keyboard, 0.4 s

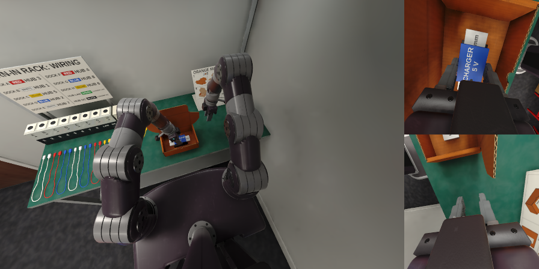R 37 680 523, -11 99 -4, -30 1 95, 32. L -155 795 426, 25 97 8, 30 1 -95, 54. Base. Camera 1653, 0 87 50, 100 0 0

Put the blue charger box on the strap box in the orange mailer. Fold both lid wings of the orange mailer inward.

R> a22 r19 w28 k1 j2 L> a1 f4 z14
